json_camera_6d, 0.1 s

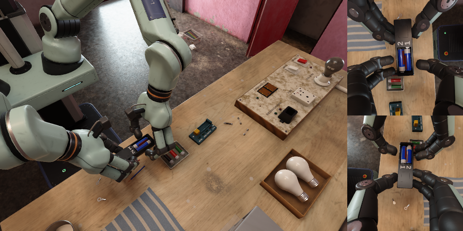R -141 115 567, 37 30 88, 65 59 -48, 30, tips 0 -27 176, 15 26 177, -15 25 177. L -85 87 610, -26 77 58, -66 -58 48, 49, tips 0 36 159, 15 -35 161, -15 -35 161. Camera 625, 0 -62 -78
{"right": {"position": [-0.141, 0.115, 0.567], "rotation": [0.660, -0.750, -0.029, 0.651, 0.591, -0.476], "gripper": 0.030, "thumb": [0.000, -0.027, 0.176], "index": [0.015, 0.026, 0.177], "middle": [-0.015, 0.025, 0.177]}, "left": {"position": [-0.085, 0.087, 0.610], "rotation": [-0.705, 0.256, -0.661, -0.658, -0.583, 0.476], "gripper": 0.049, "thumb": [0.000, 0.036, 0.159], "index": [0.015, -0.035, 0.161], "middle": [-0.015, -0.035, 0.161]}}

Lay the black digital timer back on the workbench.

{"right": {"position": [-0.141, 0.115, 0.567], "rotation": [0.660, -0.751, -0.030, 0.651, 0.591, -0.476], "gripper": 0.016, "thumb": [0.000, 0.004, 0.163], "index": [0.015, -0.001, 0.166], "middle": [-0.015, 0.002, 0.169]}, "left": {"position": [-0.085, 0.087, 0.610], "rotation": [-0.706, 0.256, -0.661, -0.658, -0.583, 0.477], "gripper": 0.042, "thumb": [0.000, 0.031, 0.158], "index": [0.015, -0.031, 0.160], "middle": [-0.015, -0.030, 0.160]}}
